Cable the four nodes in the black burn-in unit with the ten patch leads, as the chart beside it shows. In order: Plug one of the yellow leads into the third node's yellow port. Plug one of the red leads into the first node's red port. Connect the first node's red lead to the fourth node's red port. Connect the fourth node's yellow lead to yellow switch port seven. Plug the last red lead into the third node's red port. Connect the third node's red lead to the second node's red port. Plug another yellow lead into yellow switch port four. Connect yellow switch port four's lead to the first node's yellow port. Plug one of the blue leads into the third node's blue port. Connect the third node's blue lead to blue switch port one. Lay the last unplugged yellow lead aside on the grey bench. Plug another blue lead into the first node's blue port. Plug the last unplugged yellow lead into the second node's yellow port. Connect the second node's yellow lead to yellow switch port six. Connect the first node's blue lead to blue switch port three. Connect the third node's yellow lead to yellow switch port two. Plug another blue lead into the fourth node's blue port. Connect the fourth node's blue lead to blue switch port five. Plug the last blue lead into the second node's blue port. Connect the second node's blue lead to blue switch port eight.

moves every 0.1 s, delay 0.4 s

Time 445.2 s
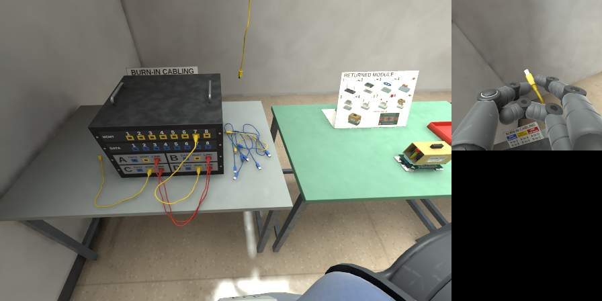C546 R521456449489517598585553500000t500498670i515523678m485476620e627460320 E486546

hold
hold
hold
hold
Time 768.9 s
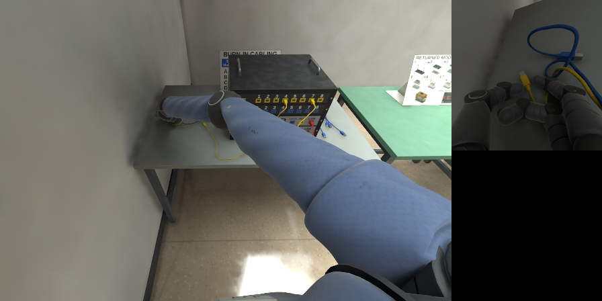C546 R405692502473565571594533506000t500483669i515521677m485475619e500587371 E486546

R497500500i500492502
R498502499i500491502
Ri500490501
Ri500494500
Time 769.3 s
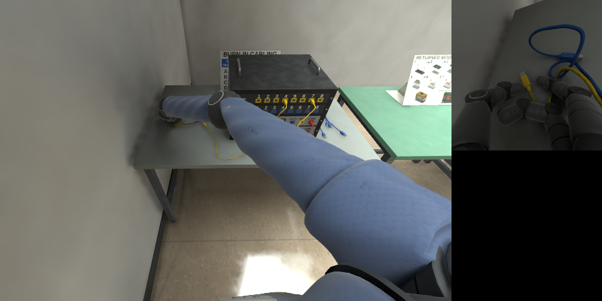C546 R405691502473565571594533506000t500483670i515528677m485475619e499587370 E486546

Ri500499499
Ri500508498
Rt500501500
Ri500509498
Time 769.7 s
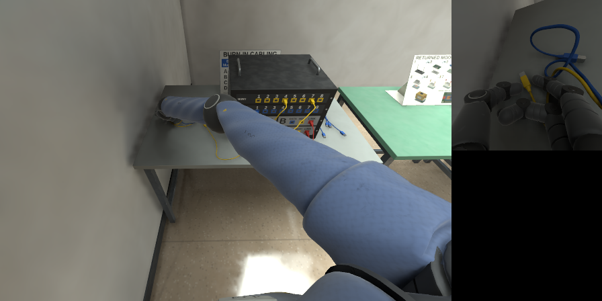C546 R404691503473565571594533506000t500482669i515518679m485475619e497588369 E486546

R500500498i500511499
R500500498i500511501
Ri500510504
Ri500502503
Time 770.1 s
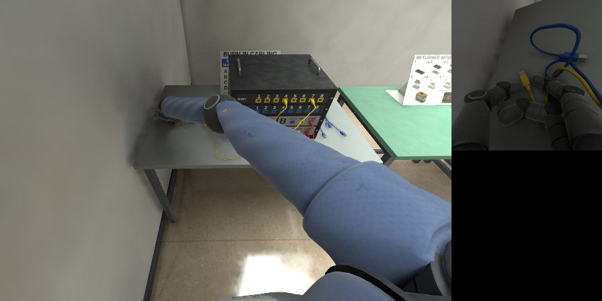C546 R404692503473565571594533506000t500482669i515519677m485475619e497589369 E486546

Ri500495502
Ri500491502
Ri500491501
Ri500495502
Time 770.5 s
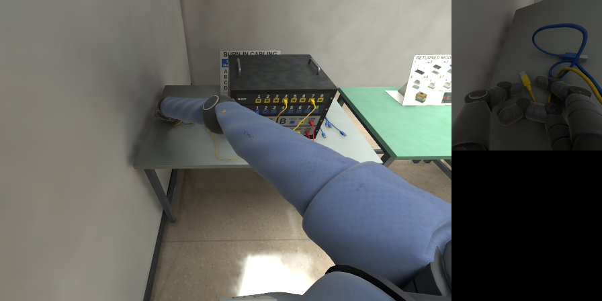C546 R404692503473565571594533506000t500483669i515525676m485475619e496589368 E486546

Ri500502502
Ri500511502
Ri500512501
Rt500515498i500508501
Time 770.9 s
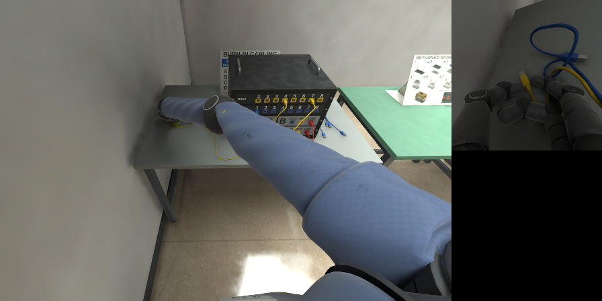C546 R404692503473565571594533506000t500483669i515516678m485475619e496589368 E486546

Rt500519495i500485493
Rt500517495i500481492
Rt500519489
Rt500522488
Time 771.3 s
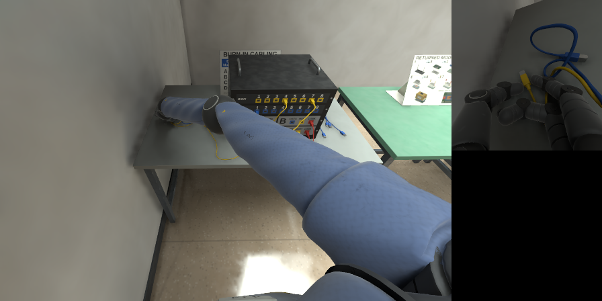C546 R404692503473565571594533506000t500483669i515516678m485475619e496589368 E486546

hold
hold
Rt500519488
Ri500480492
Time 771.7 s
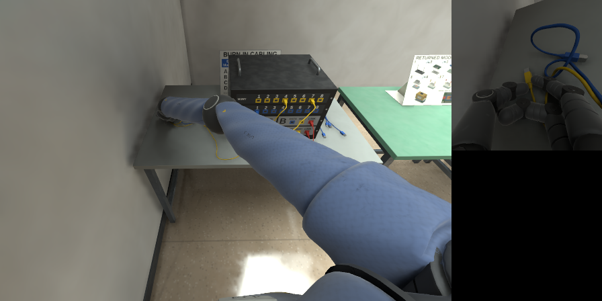C546 R404692503473565571594533506000t500492670i515517677m485475619e496589368 E486546

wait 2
R502491497
R502480496
R502466496
R502459495501500500500e520474512
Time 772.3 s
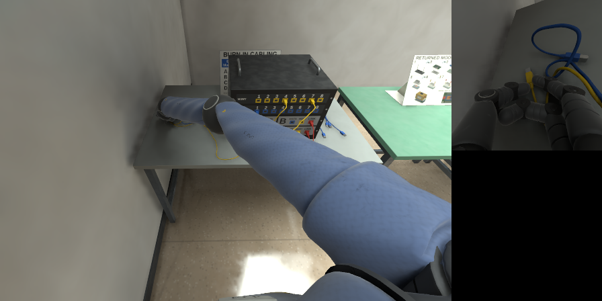C546 R404691503472565571594533506000t500495670i515519677m485475619e496589369 E486546

R505457495501500501500e523475513
R506458494501499501500e523473512
R508458493502499501500
R509460492503499502500
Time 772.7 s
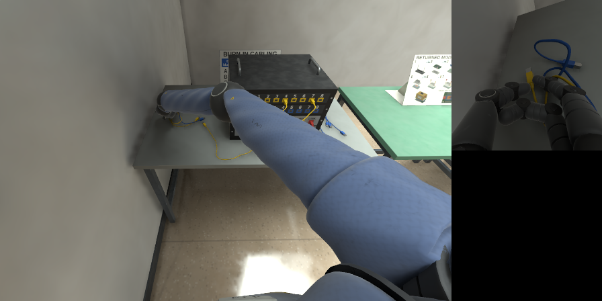C546 R405682502473564572594533506000t500496670i515520677m485475619e502581372 E486546

R511461492504499502500
R513460493504499502500
R513462492503499502500
R513461492503499503500
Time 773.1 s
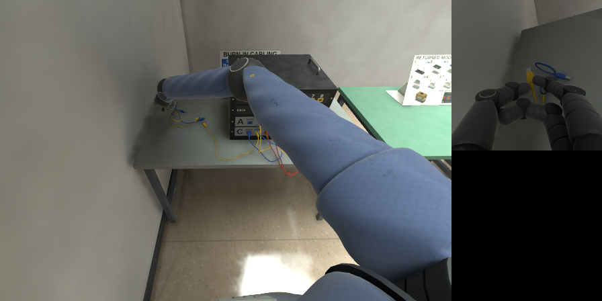C546 R408665500471562573594535508000t500496670i515520677m485475619e515567379 E486546

R512461492504499503500
R511461493504499502500
R510460494504499502500
R509460495503500502500
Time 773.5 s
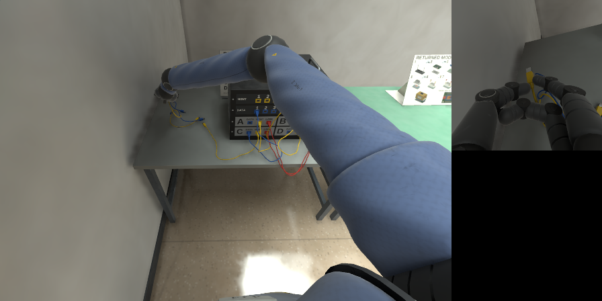C546 R413649496468557576592537511000t500496670i515520677m485475619e528554383 E486546

R509459496503500502500
R508458497503501502500
R506460497503501502500
R505460498503501502500
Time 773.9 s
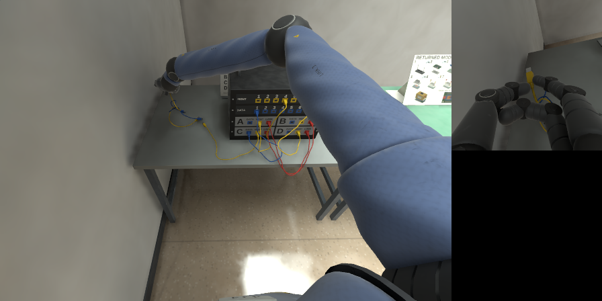C546 R418633494465551579591540514000t500496670i515520677m485475619e540544385 E486546

R505460498503501501500e506482498
R505458499504502501500e504481497
R505458499504502501500
R505459499503502502500
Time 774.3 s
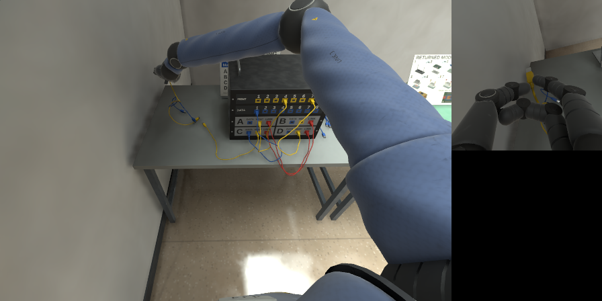C546 R421616493465546581589542515000t500496670i515520677m485475619e547535384 E486546

R505459499503502502500
R504460498503501501500
R503466498502501501500
R503473499502501501500
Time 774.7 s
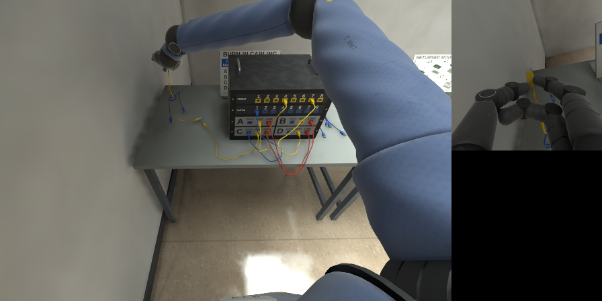C546 R424599494466541584589543515000t500496670i515520677m485475619e552525383 E486546

R501485499
hold
R499498498
hold
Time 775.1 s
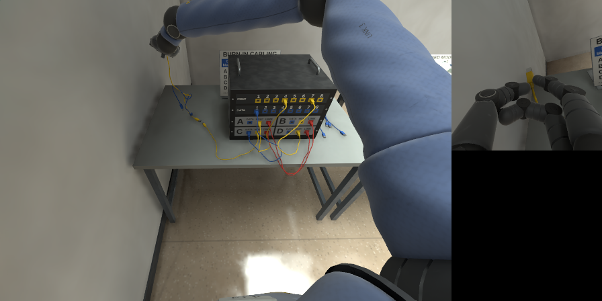C546 R426584494467538586588545515000t500496670i515520677m485475619e555518381 E486546

hold
hold
hold
hold
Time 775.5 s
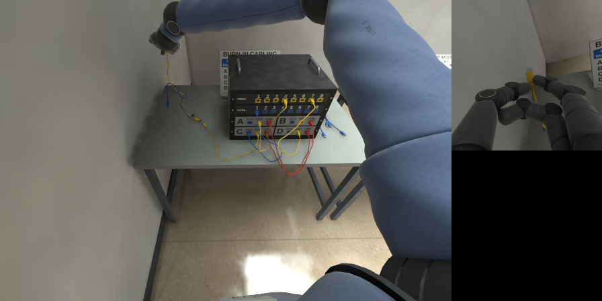C546 R426582494467537587588545515000t500496670i515520677m485475619e556517381 E486546

hold
hold
hold
hold
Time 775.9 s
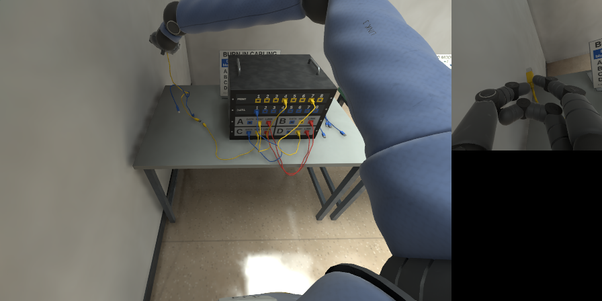C546 R426582494467537587588545515000t500496670i515520677m485475619e556517381 E486546

hold
hold
hold
hold
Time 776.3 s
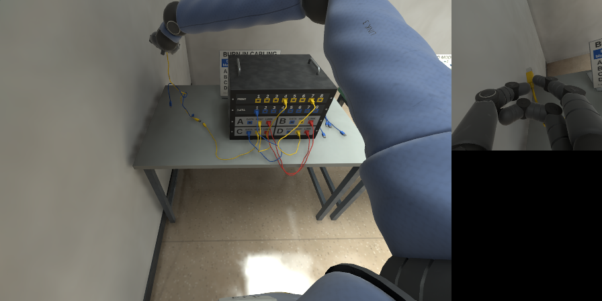C546 R426582494467537587588545515000t500496670i515520677m485475619e556517381 E486546

hold
hold
hold
hold
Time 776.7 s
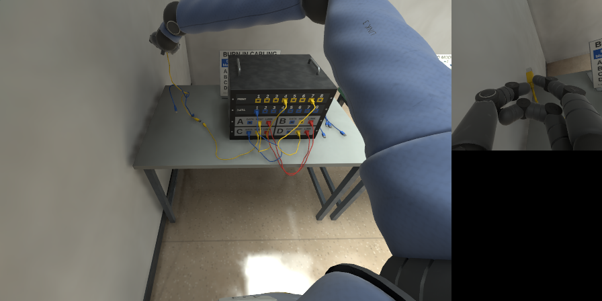C546 R426582494467537587588545515000t500496670i515520677m485475619e556517381 E486546

hold
hold
hold
hold
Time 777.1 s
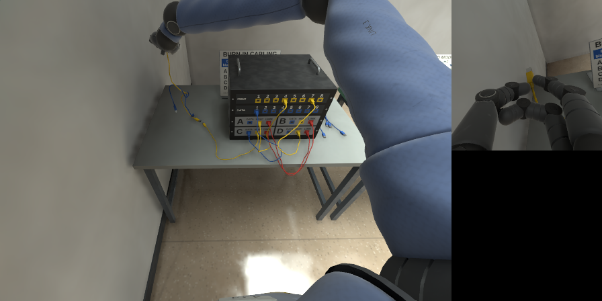C546 R426582494467537587588545515000t500496670i515520677m485475619e556517381 E486546

hold
hold
hold
hold
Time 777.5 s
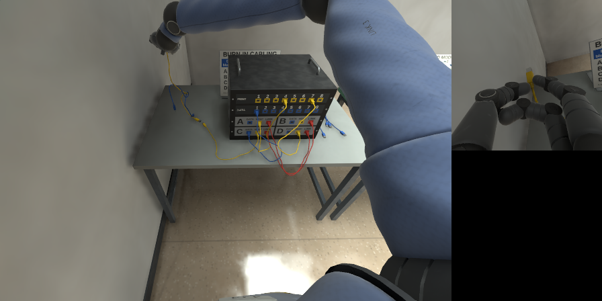C546 R426582494467537587588545515000t500496670i515520677m485475619e556517381 E486546

hold
hold
hold
hold
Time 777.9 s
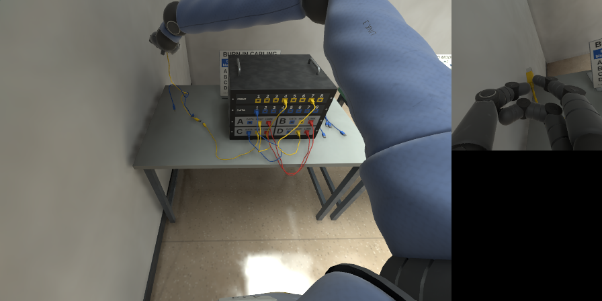C546 R426582494467537587588545515000t500496670i515520677m485475619e556517381 E486546

hold
R499490499
R499480500501501500500
R499468501
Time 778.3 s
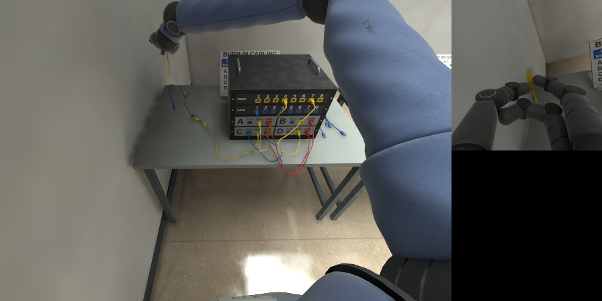C546 R426582494467537587588545515000t500496670i515520677m485475619e556517381 E486546

R499461502502500501500
R499454503
R500454503502500501500e497483495
R499453503502501501500
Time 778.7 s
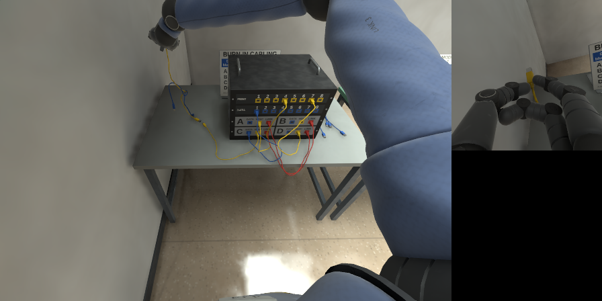C546 R426577494467536587588545515000t500496670i515520677m485475619e556515380 E486546

R498453503502501501500
R498454503502500501500
R500454503502500501500
R500453503502500501500
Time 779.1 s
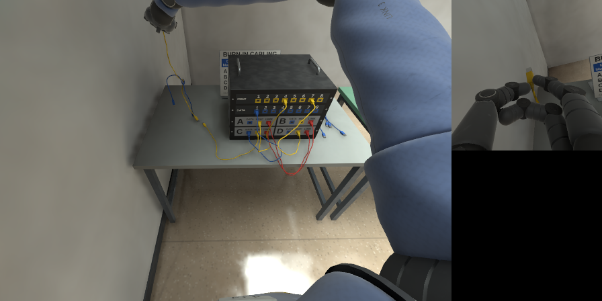C546 R426558496466533588587546516000t500496670i515520677m485475619e556508378 E486546

R499453503502501501500
R498454502502501501500
R498458502502500500500
R499465501502500500500
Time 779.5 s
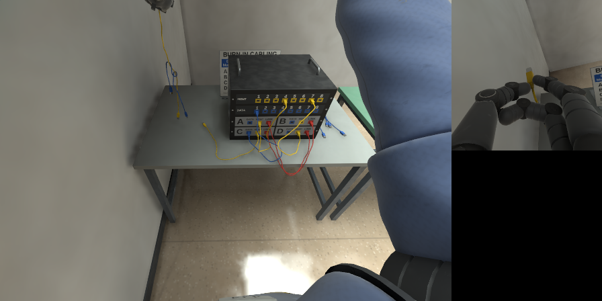C546 R426539498466530589587547517000t500496670i515520677m485475619e556501375 E486546

R500474501
R499486499
hold
hold
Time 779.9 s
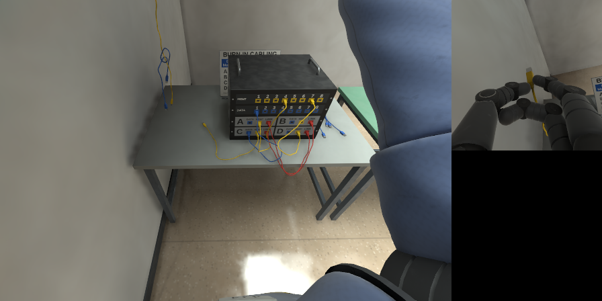C546 R426521501466528590586547518000t500496670i515520677m485475619e554494372 E486546

hold
hold
hold
hold
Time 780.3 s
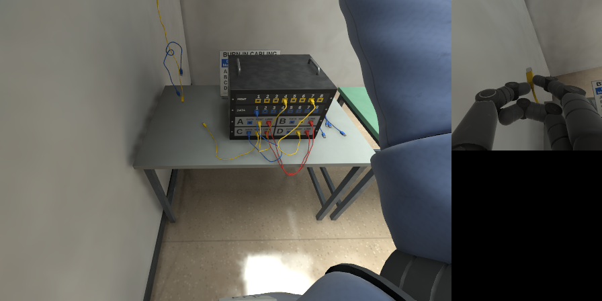C546 R426516501467527590586547518000t500496670i515520677m485475619e553492371 E486546

hold
hold
hold
hold
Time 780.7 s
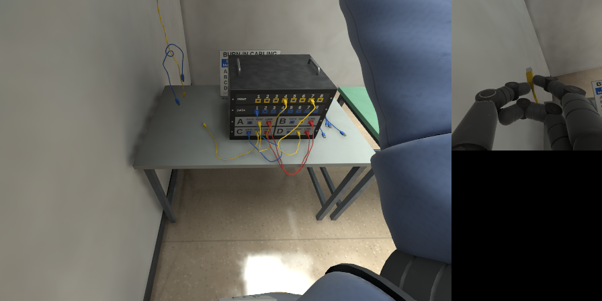C546 R426516501467527590586547518000t500496670i515520677m485475619e553492371 E486546

hold
hold
hold
hold
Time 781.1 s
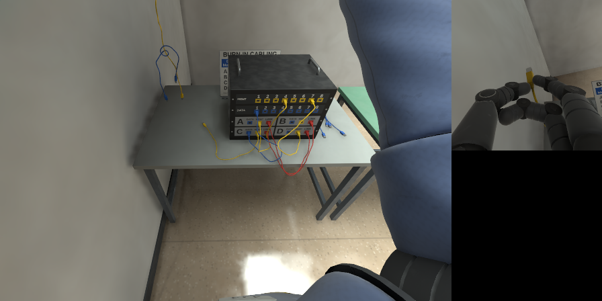C546 R426516501467527590586547518000t500496670i515520677m485475619e553492371 E486546

hold
hold
hold
hold
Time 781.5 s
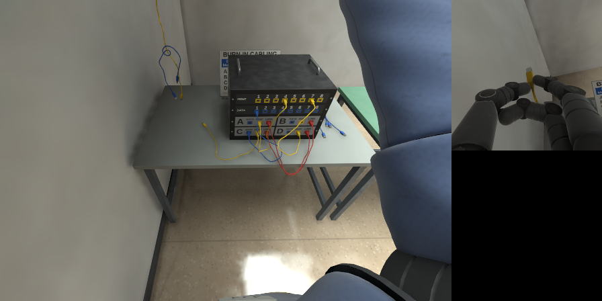C546 R426516501467527590586547518000t500496670i515520677m485475619e553492371 E486546

hold
hold
hold
hold
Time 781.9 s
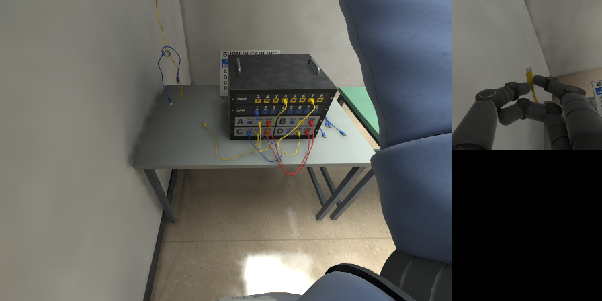C546 R426516501467527590586547518000t500496670i515520677m485475619e553492371 E486546

hold
hold
hold
hold
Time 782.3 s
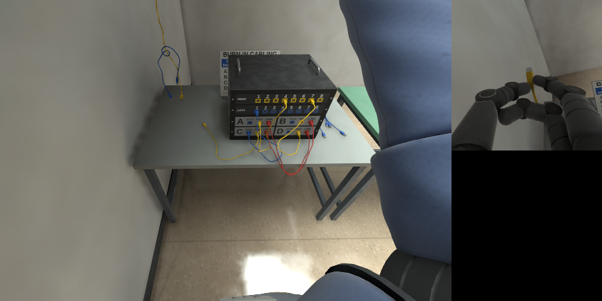C546 R426516501467527590586547518000t500496670i515520677m485475619e553492371 E486546

hold
hold
hold
hold
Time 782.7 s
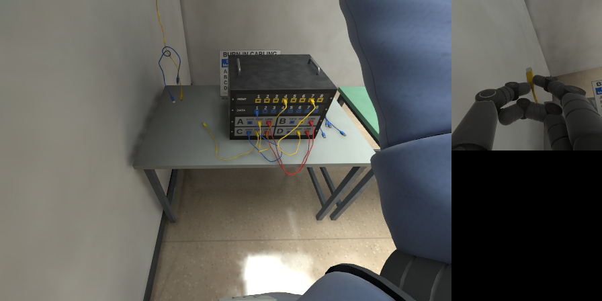C546 R426516501467527590586547518000t500496670i515520677m485475619e553492371 E486546

hold
hold
hold
hold
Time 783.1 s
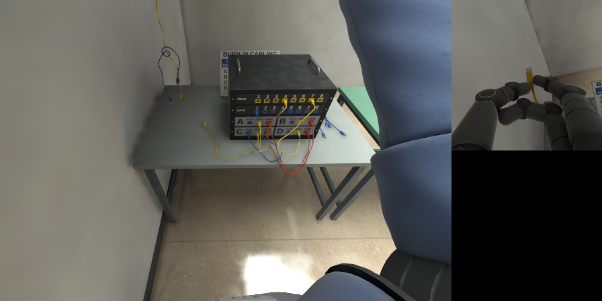C546 R426516501467527590586547518000t500496670i515520677m485475619e553492371 E486546

hold
hold
hold
hold
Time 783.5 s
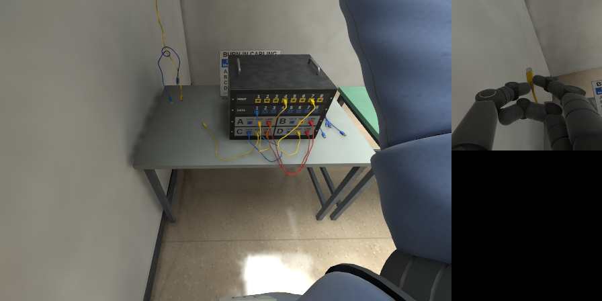C546 R426516501467527590586547518000t500496670i515520677m485475619e553492371 E486546

hold
R494506500
R488515503
R482524505499499500500e480514506
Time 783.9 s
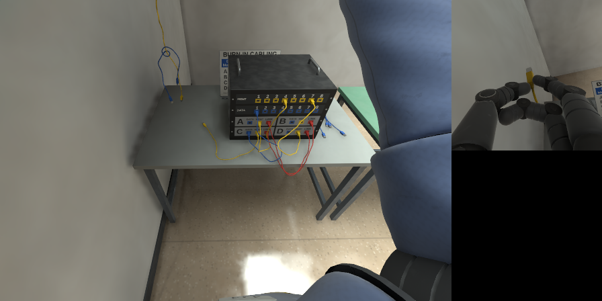C546 R426516501467527590586547518000t500496670i515520677m485475619e553492371 E486546

R479527505e478516507
R479527504499500499500
R479528504499500499500
R480528504
